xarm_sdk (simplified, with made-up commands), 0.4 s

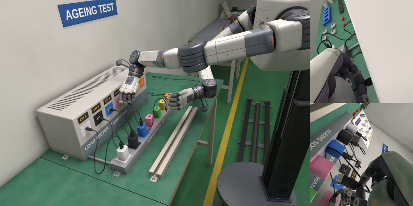R 529 135 145, 98 -15 -11, 15 99 0, 0, tips 17 35 106, 19 49 108, 6 45 62, -10 43 56, -22 42 51. L 708 122 127, 10 3 -99, -25 -97 -6, 0, tips 17 -35 107, 19 -49 108, 6 -45 62, -10 -44 55, -22 -42 50. Base. Camera 423 957 608, 15 -86 -49, -99 -14 -7
right.set_servo_cartesian([529.0, 135.1, 145.1, -177.6, 83.7, 173.6])
right.set_gripper_position(0)
right.move_thumb(17.1, 35.4, 106.4)
right.move_index(19.4, 49.2, 108.1)
right.move_middle(6.2, 45.1, 62.4)
right.move_ring(-9.8, 43.3, 55.7)
right.move_little(-22.0, 41.8, 50.6)
left.set_servo_cartesian([708.4, 122.2, 127.3, -176.8, -5.3, -15.0])
left.set_gripper_position(0)
left.move_thumb(17.3, -35.1, 106.8)
left.move_index(19.3, -49.1, 108.3)
left.move_middle(6.4, -45.0, 61.8)
left.move_ring(-9.9, -43.7, 55.1)
left.move_little(-21.8, -42.2, 50.4)
base.move(0.0, 0.0, 0.0)

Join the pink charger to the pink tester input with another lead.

right.move_thumb(19.1, 47.4, 100.4)
right.move_index(22.4, 37.3, 99.1)
right.move_middle(6.2, 45.2, 62.6)
right.move_ring(-10.3, 43.3, 55.2)
right.move_little(-22.3, 41.7, 50.8)
left.set_servo_cartesian([714.1, 120.0, 127.3, -176.8, -5.3, -14.5])
left.set_gripper_position(3)
left.move_thumb(19.3, -47.9, 100.1)
left.move_index(22.4, -38.1, 100.1)
left.move_middle(6.4, -45.0, 61.7)
left.move_ring(-10.1, -43.5, 55.1)
left.move_little(-21.4, -41.9, 50.3)
base.move(0.0, -0.1, 0.0)
